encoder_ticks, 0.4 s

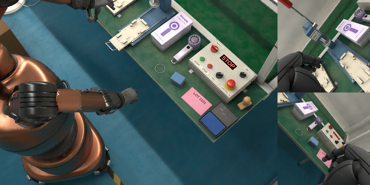R joints 59 9 23 141 -28 -12 -13, 345 -336 240, 1 2 -100, 100 -3 1, 42, tips 13 2 105, 13 77 106, 5 36 62, -9 34 55. L joints -52 47 -45 113 33 0 -14, 518 45 260, 0 0 -100, -100 0 0, 81, tips 13 10 103, 18 -89 104, 3 -89 105, -11 -90 102. Torso joints 204. Camera 112 -803 1513, 21 34 -92, 77 -64 -6
2725,2150,2310,3657,1724,1914,1903,42,13,2,105,13,77,106,5,36,62,-9,34,55,1455,2584,1539,3336,2429,2052,1890,81,13,10,103,18,-89,104,3,-89,105,-11,-90,102,204

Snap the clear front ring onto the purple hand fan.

2631,2186,2261,3635,1873,1880,1869,45,12,0,105,12,79,106,5,37,62,-9,34,56,1456,2584,1540,3336,2429,2052,1890,81,13,10,103,18,-89,104,3,-89,105,-11,-90,102,204
